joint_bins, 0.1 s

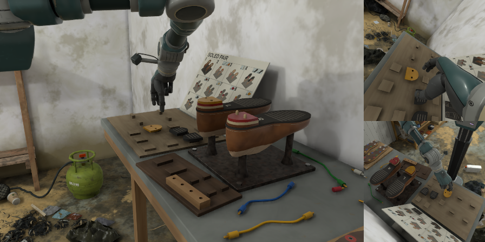R joints 95 25 -118 100 96 -27 -9, 484 83 938, 0 0 -100, 20 98 0, 67, tips 15 6 125, 24 88 126, 7 88 125, -10 40 66, -21 39 60. Torso joints 757. Base. Camera 50 -860 1226, 46 83 -32, 87 -49 0

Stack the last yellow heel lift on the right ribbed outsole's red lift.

118 121 135 116 141 119 97 178 128 128 128 128 128 128 128 128 128 128 128 128 128 128 128 124 128 128 128
